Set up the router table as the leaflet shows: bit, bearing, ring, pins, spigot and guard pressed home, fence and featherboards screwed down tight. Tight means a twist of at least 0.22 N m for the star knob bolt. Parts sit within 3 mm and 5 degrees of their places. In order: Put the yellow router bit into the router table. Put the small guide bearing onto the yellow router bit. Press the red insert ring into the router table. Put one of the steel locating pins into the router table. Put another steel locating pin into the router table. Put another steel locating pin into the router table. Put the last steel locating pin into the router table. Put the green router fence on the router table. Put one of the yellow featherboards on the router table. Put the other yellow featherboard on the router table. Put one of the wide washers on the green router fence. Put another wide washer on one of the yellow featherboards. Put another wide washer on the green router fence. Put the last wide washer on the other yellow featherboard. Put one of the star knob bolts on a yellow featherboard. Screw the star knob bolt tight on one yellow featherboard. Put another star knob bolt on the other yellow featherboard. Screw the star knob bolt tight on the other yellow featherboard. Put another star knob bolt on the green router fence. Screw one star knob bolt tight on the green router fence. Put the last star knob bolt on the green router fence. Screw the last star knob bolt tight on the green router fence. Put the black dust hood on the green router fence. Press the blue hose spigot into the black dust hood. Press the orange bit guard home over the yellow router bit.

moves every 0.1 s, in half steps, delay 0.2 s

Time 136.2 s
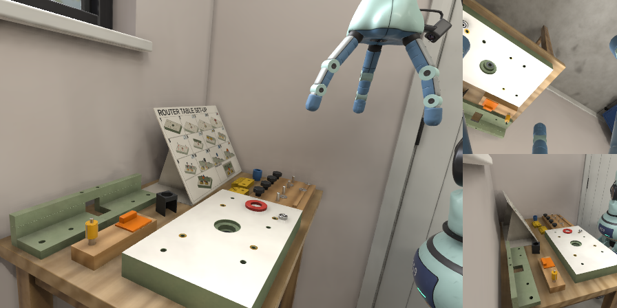C514 R549502350500600501468501405142t500418647i571541647m429541647e622436396

hold
B501501500
B503504500
B505509500
B508514500
B511518500
B514521500
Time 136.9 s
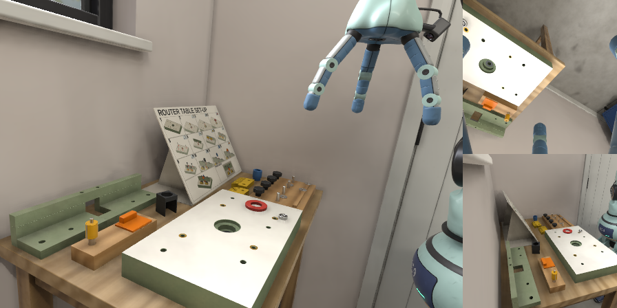C514 R547502349500600501468500405142t500418647i571541647m429541647e620436395

B516525500
B518528500
B520531500
B521533500
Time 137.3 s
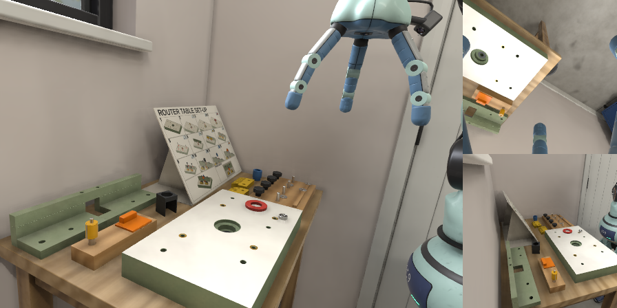C514 R539502342500600501468501405142t500418647i571541647m429541647e612436388

B522535500
B523536500
B523537500
B523537499
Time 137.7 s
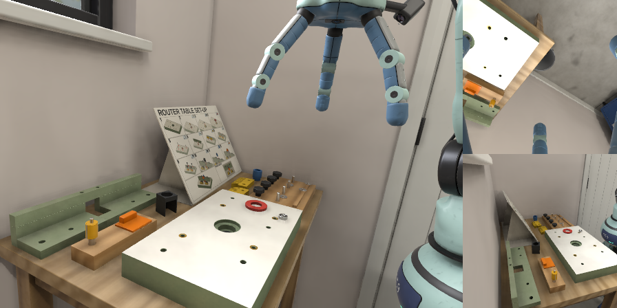C514 R526502331500600501468501405142t500418647i571541647m429541647e599436377

B523537499
B523536500
B522535500
B521532500
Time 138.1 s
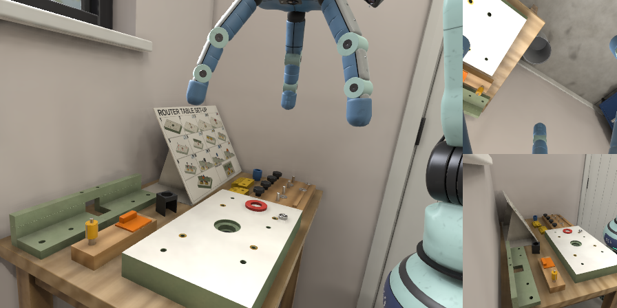C514 R511502319500600501468501405142t500418647i571541647m429541647e584436365

B519530500
B517527500
B516524500
B514521500
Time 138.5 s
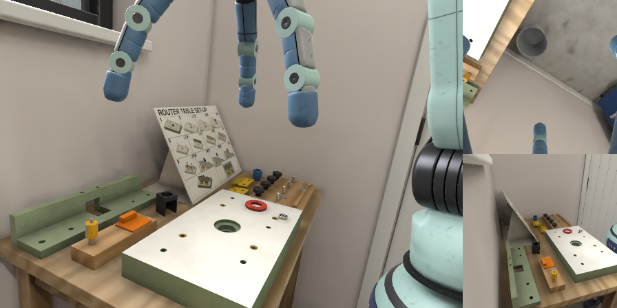C514 R497502308500600501468501405142t500418647i571541647m429541647e570436354

B511517500
B508513500
B505508500
B502504500
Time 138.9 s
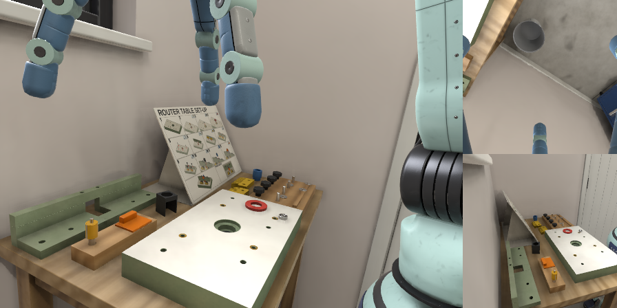C514 R488502301500600501468501405142t500418647i571541647m429541647e561436347

hold
hold
hold
hold
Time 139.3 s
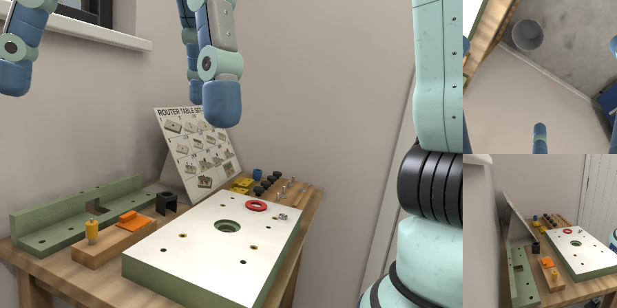C514 R486502299500600501468501405142t500418647i571541647m429541647e559436345

R489512515500502500500t500502500i498499500m502499500
R478524532500506500500t500512500i490494500m510494500
R466538551500510500500i490494500m510494500
R455548566500512500500t500510499i491495499m509495499
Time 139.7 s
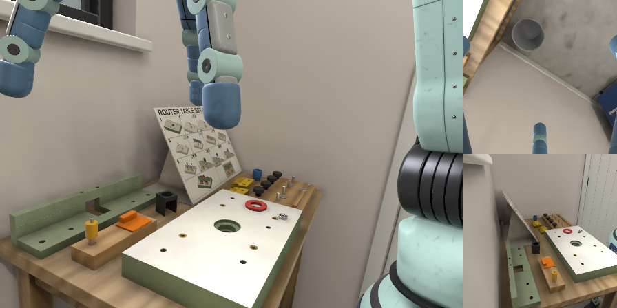C514 R486503300500600501468501405142t500419647i570541647m430541647e559436346

R450554572500516500500t500507499i491495499m509495499
R450554574500520502500t500506500i490495500m510495500
R450556574500522502500t500506500i489494500m511494500
R450556574502522502500t500506500i489494500m511494500
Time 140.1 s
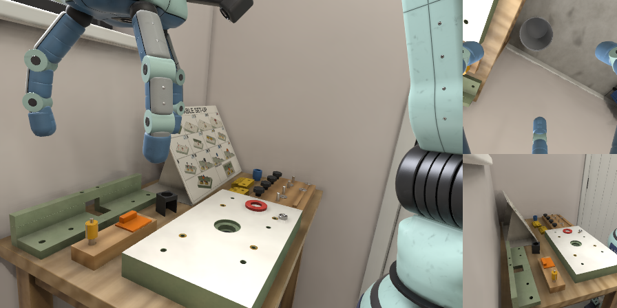C514 R477513314501600500459500409118t500432646i558533647m442533647e556438346

R450556574502524502500t500507500i490494500m510494500
R450556574500524502500t500508500i490494500m510494500
R450554574500524502500t500508500i490494500m510494500
R448556576502524502500t500509500i490494500m510494500
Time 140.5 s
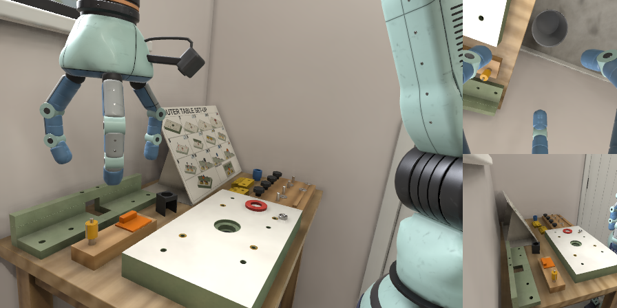C514 R466525330501600500444500417094t500440646i545526646m455526646e548441348

R450556574502524500500t500509500i490494500m510494500
R450556574500522500500t500511500i490494500m510494500
R450558572500520502500t500512500i491495500m509495500
R451560570502518502500t500512500i496497500m504497500
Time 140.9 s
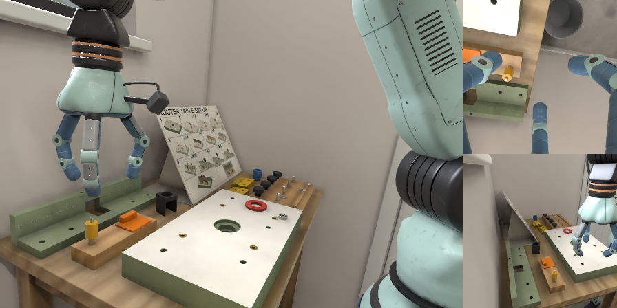C514 R455537347501600500430501429069t500451646i534520647m466520647e537447351

R459560561502514502500t500512500i497498500m503498500
R468558549500512502500t500503500i495497499m505497499
R480548530500508502500t500512497i482490493m518490493
R489534515t500503499i496498499m504498499
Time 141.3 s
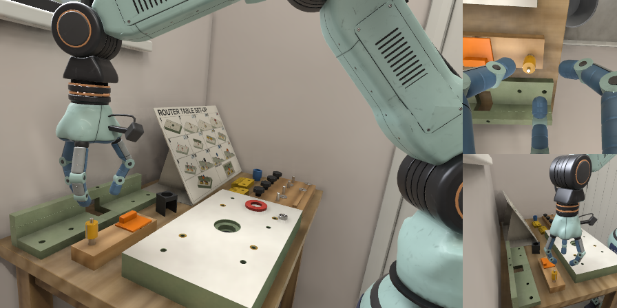C514 R445550362501600500421500439048t500465647i526515647m474515647e525456356

R496518504t500514496i488493494m512493494
Rt500498502i510506504m490505504
Ri509505503m491505503
hold
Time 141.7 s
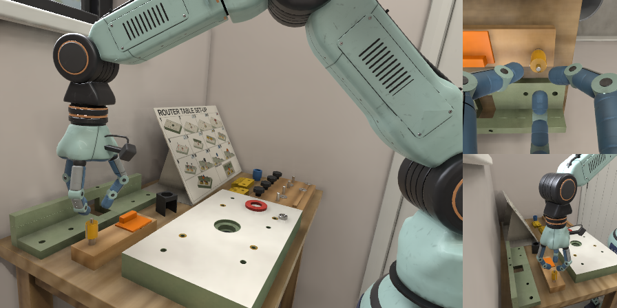C514 R442558366500600500419500442027t500474645i516509643m484509643e521461358

R500502500
R502512500
R506524500
R504536500
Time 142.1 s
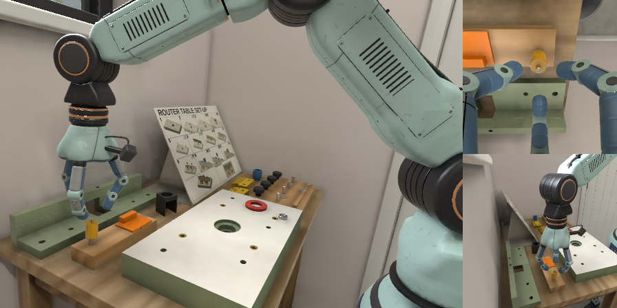C514 R442558366500600500419500442041t500471647i525514646m475514646e521461358

R500542500
R500536500
R500522500
R502512500
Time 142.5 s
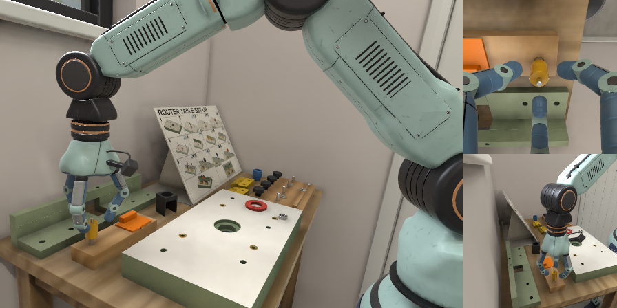C514 R442566366500600500419500442042t500471647i525514646m475514646e519463358

hold
hold
hold
Rt500506500i496498500m504498500
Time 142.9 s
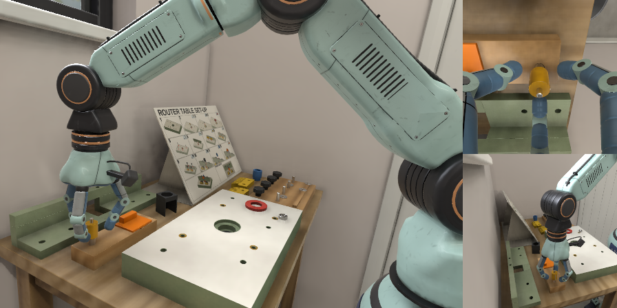C514 R443569366500600500419500442042t500471647i525514646m475514646e518464358

hold
Rt500506500i496498500m504498500
Rt500506500i496498500m504498500
Rt500506500i496498500m504498500
Rt500506500i496498500m504498500
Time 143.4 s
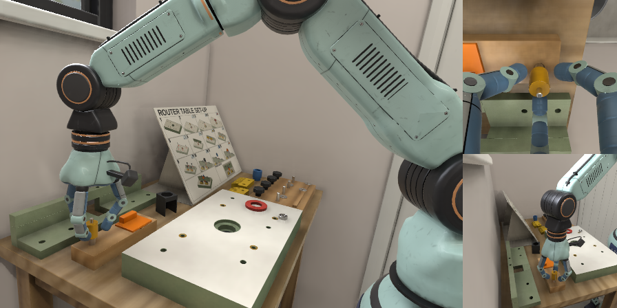C514 R443569366500600500419500442032t500477647i521512646m479512646e518464358

Rt500506500i496498500m504498500
Rt500506500i496497500m504498500
Rt500501499i496497500m504498500
Ri496497500m504497500
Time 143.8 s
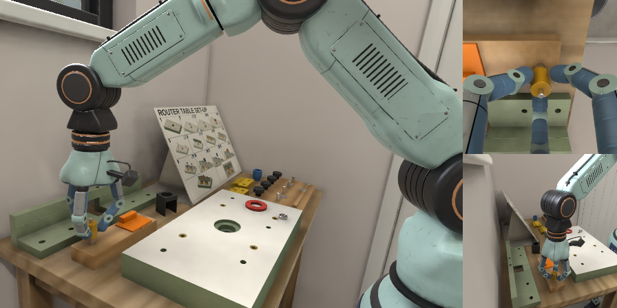C514 R443569366500600500419500442021t500484647i517510647m483510647e518464358

Rt500503498i499499499m501499499
Rt500515494i486493492m514492492
Rt500525487i474486481m526485481
Rt500530481i467481472m534481472
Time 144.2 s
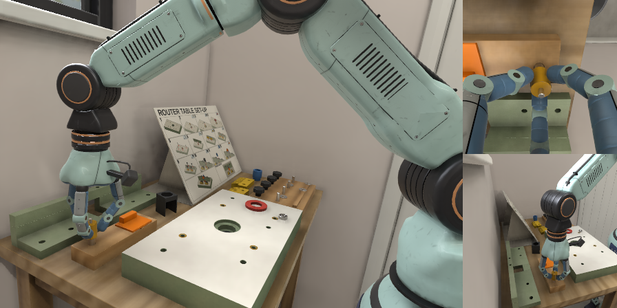C514 R443569366500600500419500442018t500484646i515508647m484509647e518464358

R498490500
R498474500i468481473
R504462502t500527482m532480473
R512456503
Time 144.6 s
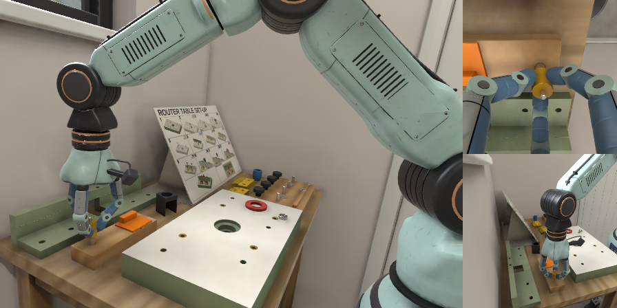C514 R443568367500600500419500442014t500488646i514508646m486509646e518463358

R535458511
R566466523
R587476531
R595482535
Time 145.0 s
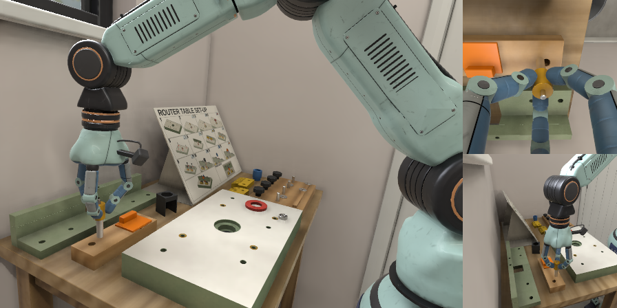C514 R448559368500600500419500442014t500488646i514508645m486509646e524458358

R595488535
R595490535
R597490534
R597492534502502498500
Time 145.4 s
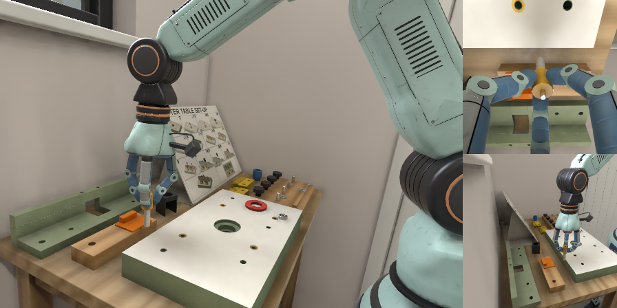C514 R469555376499600499419499442014t500488646i514508645m486509646e539447360

R597494534
R595496535
R591502533
R578514528
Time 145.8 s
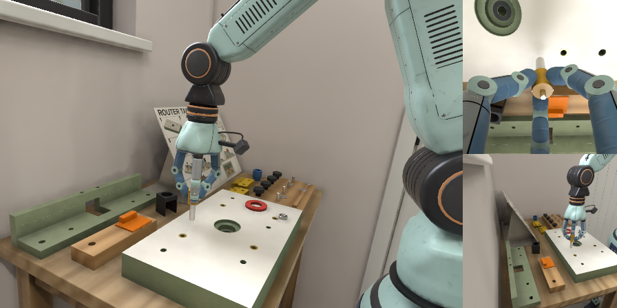C514 R490554383499600500418499442014t500488646i514508645m486509646e554439359

R556522520
R529526512
R510520505
R502510502
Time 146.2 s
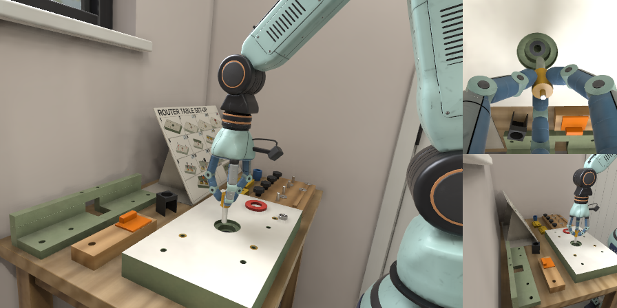C514 R505557388499600500418499442014t500488646i514508645m486509646e562436357

hold
hold
hold
R500502498
R502506498
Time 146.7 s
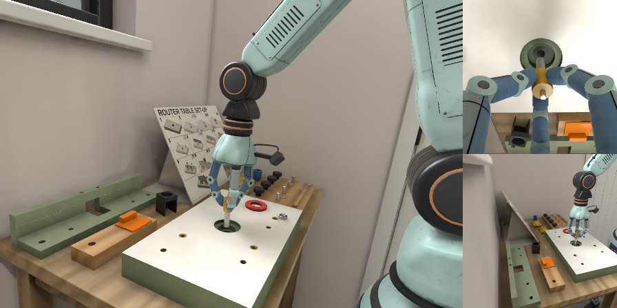C514 R506559389500600500418500442014t500488646i514508645m486509646e561437358

R502510498
R502510498
R502510498
R500510500
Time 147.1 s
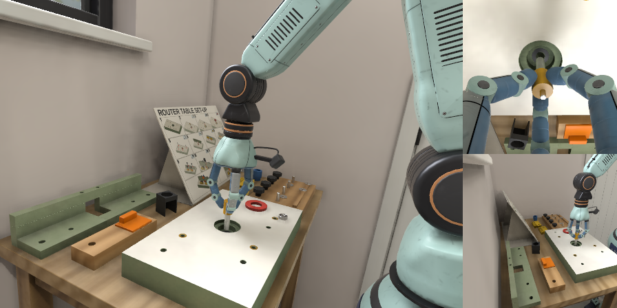C514 R506561388500600500418500442014t500488646i514508645m486509646e560437358

R500510500
R500508500t500526484i467482473
R500506500
R500506500
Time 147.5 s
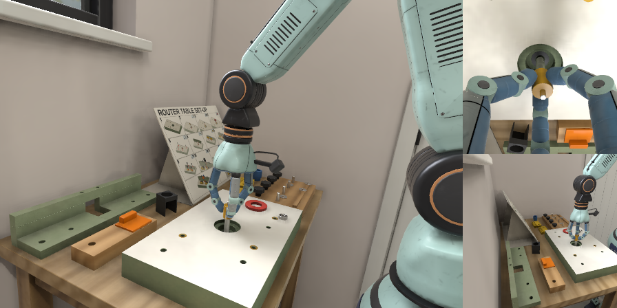C514 R506563388500600500418500442014t500488646i514508645m486509646e559437359

R500508500
R502508500
R502508502
R502508502
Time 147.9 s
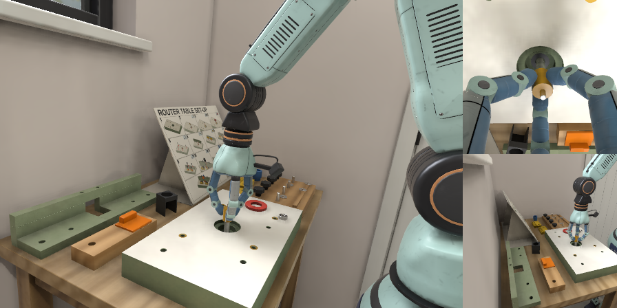C514 R507565388500600500418500442014t500488646i514508645m486509646e558438359

R500508502
R500510500
R500512500
R500512500
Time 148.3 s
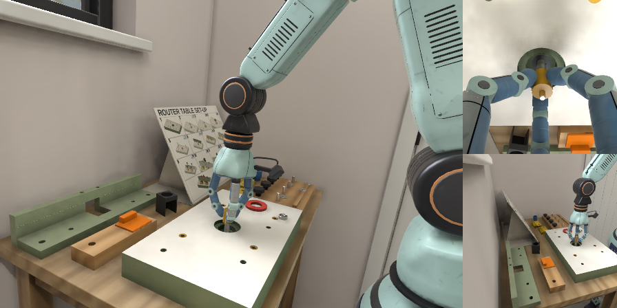C514 R507566388500600500418500442013t500488646i513508645m486509646e557438360

R502512500
R502512500
R500514500
R500518500
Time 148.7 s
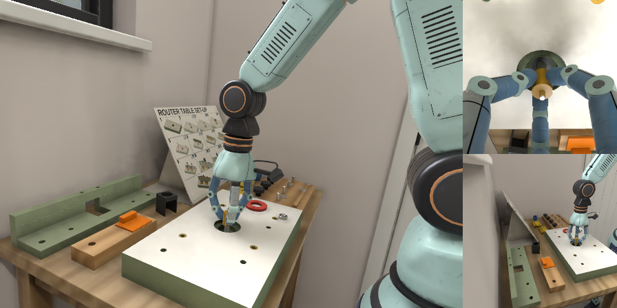C514 R507568388500600500418500442013t500488646i513508645m486509645e556439361

R500520500
R500520500t500527482m532481474
R500518500
R500520500
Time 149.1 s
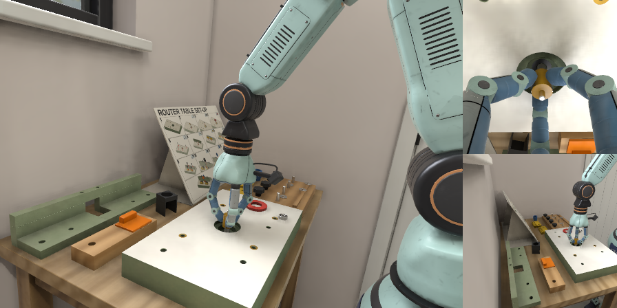C514 R507569388500600500418500442013t500488646i513508645m486509645e555439361

R500520500i468481475
R498500500500500500500
R500500500
hold
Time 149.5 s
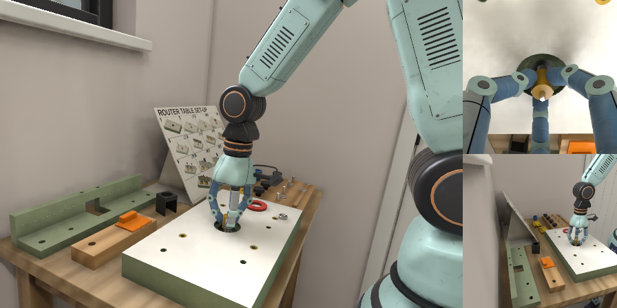C514 R507570388500600500418500442013t500488646i514508645m486509645e555439361

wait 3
R500502500t500526483i469482475m531481475
R500500500t500513493i483490490m516490490
R500496500t500499500i500500501m500500501
R502486500t500498500i502501500m498501500
R508472503t500496500i503502500m497502500
R527458514t500489500i508504499m493504499
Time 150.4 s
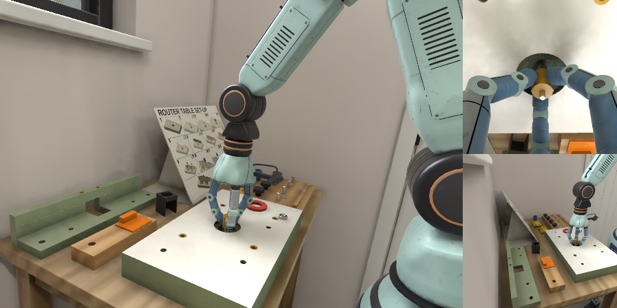C514 R507569388500600500418500442015t500487646i514509646m485509646e555439361

R550452522t500489500i509505499m492504499
R569460533i505503500m495502500
R579474538i502501501m498500501
R584488542t500499501m501499501
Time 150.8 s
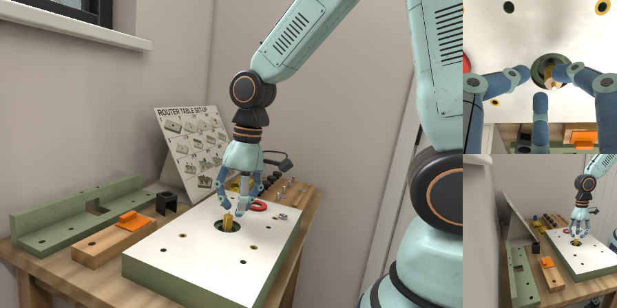C514 R513561391499600500418499442032t500478646i521512646m479513646e563436357

R586496541
R577506536
R562516529i499500500
R540522521
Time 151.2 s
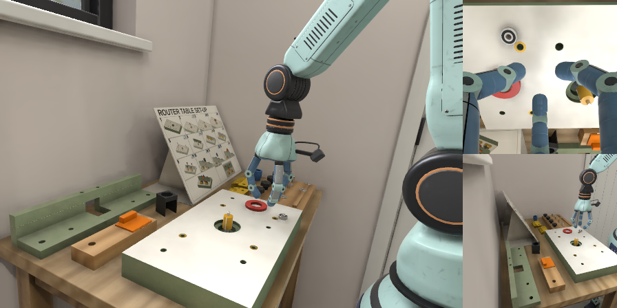C514 R531558399499600500418499442036t500474647i523513646m477513647e571434352

R519524511
R506516504
hold
hold
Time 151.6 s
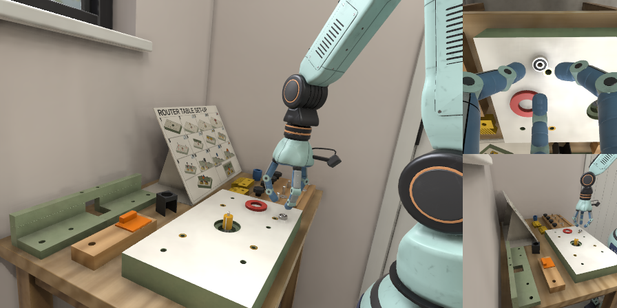C514 R540562404499600500418499442036t500474647i522513646m478513647e570434354

hold
R500518498500498498500
R500536496
R498536498
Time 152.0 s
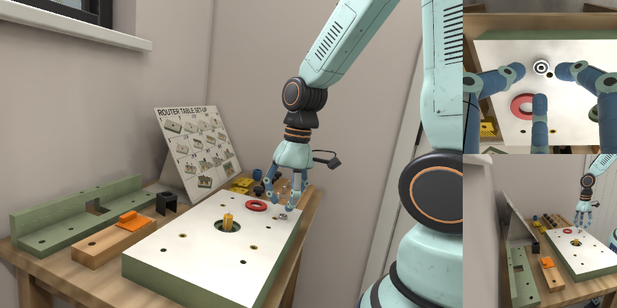C514 R540562404499600500418500442035t500474647i522513646m478513647e569434354

R500526500
hold
R500504498
hold
